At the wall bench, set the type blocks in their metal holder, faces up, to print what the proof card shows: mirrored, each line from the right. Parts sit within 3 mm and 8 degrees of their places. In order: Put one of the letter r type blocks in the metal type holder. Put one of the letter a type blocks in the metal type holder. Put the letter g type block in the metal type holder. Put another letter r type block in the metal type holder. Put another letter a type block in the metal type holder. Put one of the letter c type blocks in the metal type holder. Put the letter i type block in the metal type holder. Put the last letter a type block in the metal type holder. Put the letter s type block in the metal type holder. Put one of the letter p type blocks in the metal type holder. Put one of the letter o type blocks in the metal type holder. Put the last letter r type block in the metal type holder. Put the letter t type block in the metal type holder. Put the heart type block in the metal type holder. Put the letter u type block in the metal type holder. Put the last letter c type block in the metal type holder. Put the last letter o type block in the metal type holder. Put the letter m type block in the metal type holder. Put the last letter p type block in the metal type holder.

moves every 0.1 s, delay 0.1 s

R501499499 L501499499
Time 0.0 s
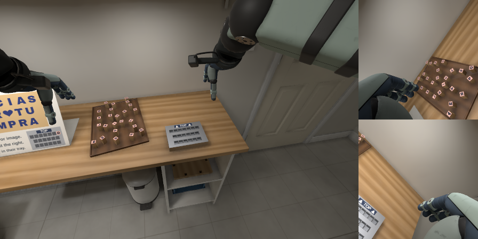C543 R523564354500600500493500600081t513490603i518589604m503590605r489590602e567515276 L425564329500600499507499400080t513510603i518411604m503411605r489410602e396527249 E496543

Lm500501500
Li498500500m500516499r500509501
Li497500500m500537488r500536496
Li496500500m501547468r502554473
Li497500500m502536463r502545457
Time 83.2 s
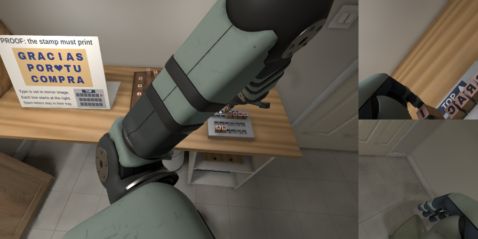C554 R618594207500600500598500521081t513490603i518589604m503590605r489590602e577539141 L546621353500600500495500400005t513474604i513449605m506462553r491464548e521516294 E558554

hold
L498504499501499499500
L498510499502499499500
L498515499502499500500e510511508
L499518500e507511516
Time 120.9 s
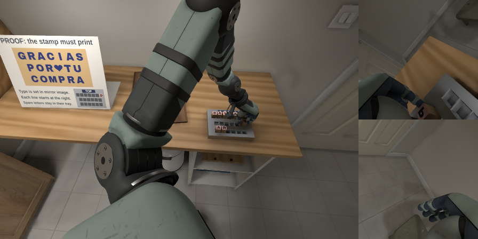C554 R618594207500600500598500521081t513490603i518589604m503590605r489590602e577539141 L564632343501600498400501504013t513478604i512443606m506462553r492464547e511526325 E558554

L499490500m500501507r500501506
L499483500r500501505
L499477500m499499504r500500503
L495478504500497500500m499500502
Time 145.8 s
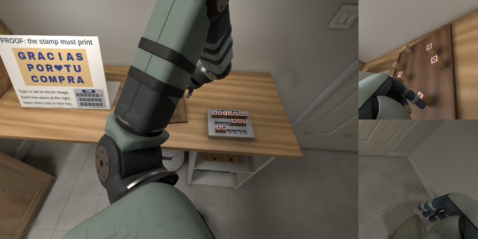C554 R618594207500600500598500521081t513490603i518589604m503590605r489590602e577539141 L502624373500600500576500435012t512478604i513444606m505463562r492467555e505519322 E558554

L478511512500490500500
L489508505501495500500
L496503501
hold
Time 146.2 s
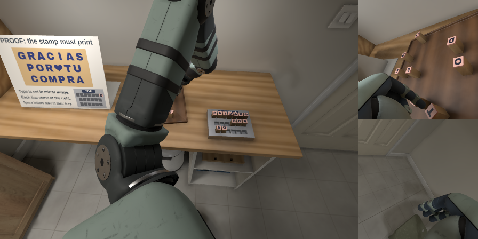C554 R618594207500600500598500521081t513490603i518589604m503590605r489590602e578539140 L492629379500600500586500449012t512478604i513444606m505463562r492467555e502524328 E558554

hold
L495501501t500502500i499498500
L492504503
L493508503i500498500
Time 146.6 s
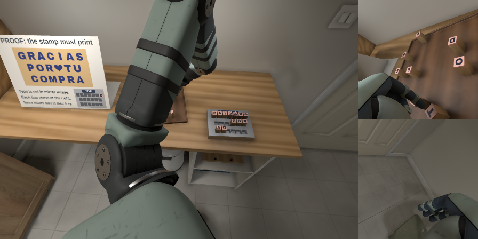C554 R618594207500600500598500521081t513490603i518589604m503590605r489590602e577539141 L491629380500600500586500449012t512478604i513443606m505463562r492467555e502524329 E558554

L497512501
L500512500
L500510499
hold
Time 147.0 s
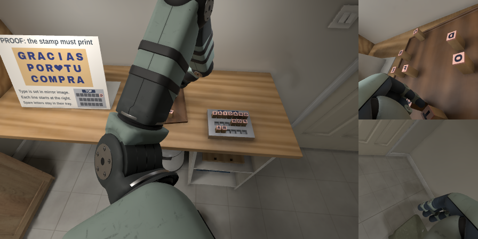C554 R619594207500600500598500521081t513490603i518589604m503590605r489590602e578539141 L490633380500600500586500449014t512479604i513442606m505463563r492467555e502527331 E558554

hold
L499499500
hold
hold
hold
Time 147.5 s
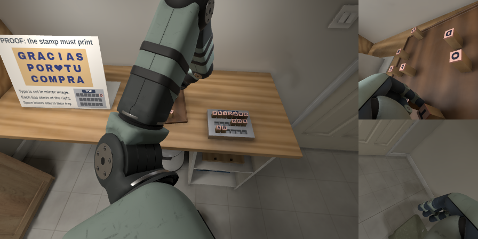C554 R618594207500600500598500521081t513490603i518589604m503590605r489590602e577539141 L490635380500600500586500449015t512480604i513441606m505463563r492467555e502528332 E558554

hold
L499500500
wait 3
Lt501497500i500504500
Lt500495500i500506500
Li500506500
Lt500496500i500506500
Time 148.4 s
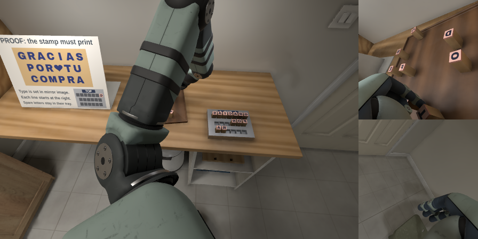C554 R618594207500600500598500521081t513490603i518589604m503590605r489590602e577539141 L490635380500600500586500449009t513476604i513445606m505463563r492467555e502528332 E558554

Lt500497500i500506500
Lt501500500i500503499
Lt500495498i501507497m500500499
Lt501489496i502511495m500500497r500500498
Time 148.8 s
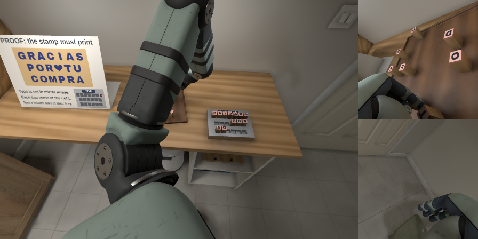C554 R618594207500600500598500521081t513490603i518589604m503590605r489590602e577539141 L490635380500600500586500449007t513476604i513449605m505463562r492467555e502528332 E558554

Lt501485495i502513495
Lm500500497r500500497
L499495500m500500497
L499486500r500500498
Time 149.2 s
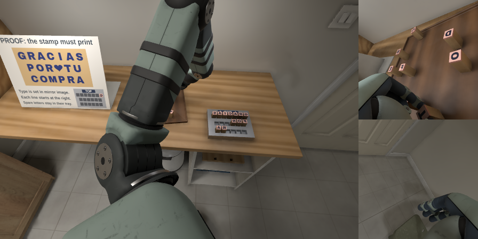C554 R618594207500600500598500521081t513490603i518589604m503590605r489590602e577539141 L490634380500600500586500449005t512474604i513450605m505463559r492467552e502528332 E558554

L499476499m500500497r500500498
L499468499
L501467498499502500500m500500498r500500498
L505472497499506500500m500500498r500500498
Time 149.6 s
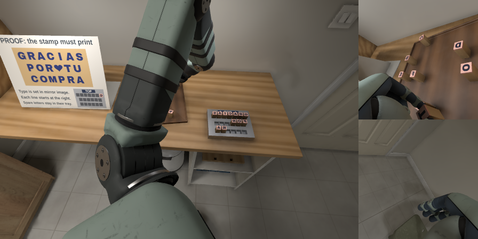C554 R618594207500600500598500521081t513490603i518589604m503590605r489590602e577539141 L490623380500600500585500448005t512474604i513450605m505463556r492467550e499520326 E558554

L510482495500512500500
L516492493500519500500m500500498r500499498
L521498490500524500500
L524499489500527500500
